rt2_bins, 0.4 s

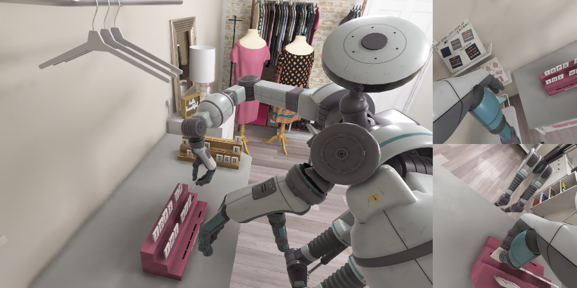R 597 -208 178, 40 6 -92, -88 30 -36, 1, tips 22 47 153, 29 68 155, 6 68 155. L 459 381 495, -1 0 -100, -100 1 1, 119, tips 21 14 152, 30 -130 154, 6 -130 154. Base. Camera 529 699 894, -1 -87 -50, -100 -2 5

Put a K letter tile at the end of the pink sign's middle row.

0 126 136 104 128 126 134 255 128 128 128 128 128 128 128 128 128 128 128 128 128 128 128 0 128 128 128 128 128 128 128 128 128 128 128 128
